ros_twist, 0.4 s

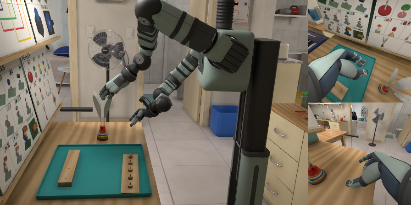R 410 -169 872, 70 8 -70, 12 -99 0, 45, tips 12 0 104, 12 78 105, 5 36 62, -8 34 55. L 503 30 1050, 44 -55 -71, -56 -79 26, 18, tips 12 -24 105, 20 -55 106, 5 -54 106, -8 -34 55. Base. Camera 325 1257 1364, -1 -96 -27, -100 0 4

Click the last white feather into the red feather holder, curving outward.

right_twist: {linear: {x: 0.000, y: 0.003, z: -0.001}, angular: {x: 0.00, y: 0.00, z: 0.00}}
right_gripper: {position: 0.044}
right_thumb: {thumb_x: 0.000, thumb_y: 0.000, thumb_z: 0.000}
right_index: {index_x: 0.000, index_y: 0.000, index_z: 0.000}
right_middle: {middle_x: 0.000, middle_y: 0.000, middle_z: 0.000}
right_ring: {ring_x: 0.000, ring_y: 0.000, ring_z: 0.000}
left_twist: {linear: {x: 0.000, y: 0.000, z: 0.000}, angular: {x: 0.00, y: 0.00, z: 0.00}}
left_gripper: {position: 0.018}
left_thumb: {thumb_x: 0.000, thumb_y: 0.000, thumb_z: 0.000}
left_index: {index_x: 0.000, index_y: 0.000, index_z: 0.000}
left_middle: {middle_x: 0.000, middle_y: 0.000, middle_z: 0.000}
left_ring: {ring_x: 0.000, ring_y: 0.000, ring_z: 0.000}
cmd_vel: {linear: {x: 0.000, y: 0.000}, angular: {z: 0.000}}
